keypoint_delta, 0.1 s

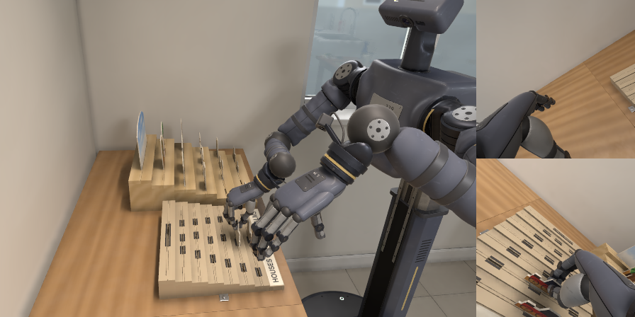R 33 647 866, -7 100 1, -99 -7 -15, 0, tips 15 39 124, 23 52 125, 6 52 124, -10 43 56, -22 42 51. L 106 386 485, 0 100 0, 95 0 31, 96, tips 15 12 123, 21 -106 124, 4 -106 125, -13 -107 122, -28 -104 102. Base. Camera 1549, 2 45 89, 100 -6 0

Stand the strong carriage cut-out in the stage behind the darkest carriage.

R500505501t502515494i498492497m499495497r500499500l500500500 L500500500 B500500500
